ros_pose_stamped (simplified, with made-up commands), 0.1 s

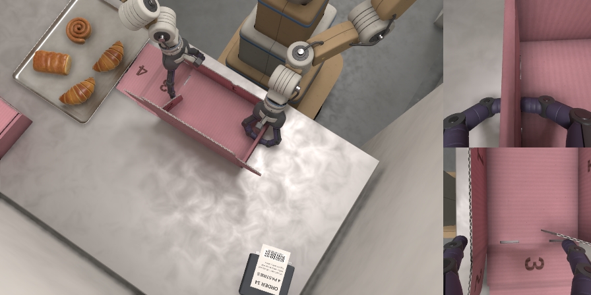R 419 -130 75, 7 25 -97, 100 -6 6, 126, tips 0 -74 146, 0 69 149. L 463 136 10, 53 4 -84, 2 -100 -3, 5, tips 0 10 127, 0 -11 129. Base. Camera 780 220 1360, -18 -12 -98, -53 85 -1
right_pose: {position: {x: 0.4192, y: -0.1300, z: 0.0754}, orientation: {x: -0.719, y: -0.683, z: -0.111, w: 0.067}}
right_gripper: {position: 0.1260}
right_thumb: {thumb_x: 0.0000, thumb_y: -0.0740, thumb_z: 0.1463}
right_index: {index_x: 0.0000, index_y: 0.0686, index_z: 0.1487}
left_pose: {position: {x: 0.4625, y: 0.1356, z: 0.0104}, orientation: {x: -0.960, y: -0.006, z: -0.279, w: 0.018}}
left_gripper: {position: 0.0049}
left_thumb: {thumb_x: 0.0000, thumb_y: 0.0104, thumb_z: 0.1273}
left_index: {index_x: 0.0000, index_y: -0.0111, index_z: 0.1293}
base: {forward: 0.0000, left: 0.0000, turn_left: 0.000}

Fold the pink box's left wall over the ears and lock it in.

right_pose: {position: {x: 0.4193, y: -0.1297, z: 0.0751}, orientation: {x: -0.718, y: -0.684, z: -0.109, w: 0.067}}
right_gripper: {position: 0.1261}
right_thumb: {thumb_x: 0.0000, thumb_y: -0.0741, thumb_z: 0.1462}
right_index: {index_x: 0.0000, index_y: 0.0735, index_z: 0.1465}
left_pose: {position: {x: 0.4631, y: 0.1354, z: 0.0021}, orientation: {x: -0.959, y: -0.003, z: -0.284, w: 0.014}}
left_gripper: {position: 0.0000}
left_thumb: {thumb_x: 0.0000, thumb_y: 0.0085, thumb_z: 0.1257}
left_index: {index_x: 0.0000, index_y: 0.0004, index_z: 0.1238}
base: {forward: -0.0001, left: 0.0000, turn_left: 0.000}
